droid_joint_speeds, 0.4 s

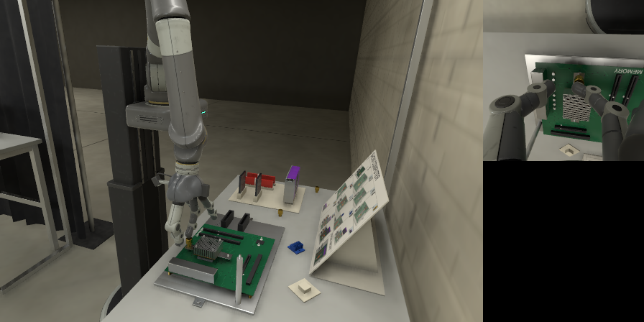R joints 57 43 7 127 -68 13 -79, 319 -345 98, 0 -14 -99, 3 99 -14, 26, tips 0 -26 176, 30 125 157, 0 23 178, -30 124 157. Torso joints 956. Base. Camera 674 -950 566, -29 89 -34, 95 32 3

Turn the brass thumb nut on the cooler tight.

[-0.11, 0.07, -0.12, -0.03, -0.05, -0.10, 0.09, 0.83, 0.000, 0.000, 0.000, 0.000, 0.000, 0.000, 0.000, 0.000, 0.000, 0.000, 0.000, 0.000, 0.000, 0.000, 0.000, 0.000]
